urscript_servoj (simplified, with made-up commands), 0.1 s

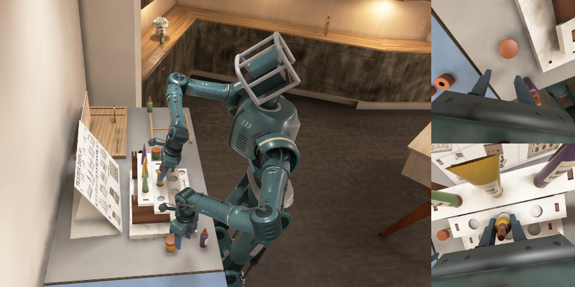R joints 98 11 -102 103 76 -79 95, 436 28 132, 32 0 -95, 1 -100 0, 29. L joints 97 72 -114 120 83 -74 7, 370 315 63, 0 0 -100, -67 -75 0, 50. Torso joints 438. Base. Camera 526 1268 1188, -19 -79 -58, -98 17 10
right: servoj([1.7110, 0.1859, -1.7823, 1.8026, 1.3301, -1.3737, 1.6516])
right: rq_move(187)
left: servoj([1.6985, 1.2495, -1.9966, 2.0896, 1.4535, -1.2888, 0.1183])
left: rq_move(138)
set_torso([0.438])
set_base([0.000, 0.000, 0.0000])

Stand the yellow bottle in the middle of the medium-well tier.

right: servoj([1.7033, 0.1836, -1.7872, 1.7987, 1.3214, -1.3667, 1.6445])
right: rq_move(255)
set_base([0.000, 0.000, -0.0002])
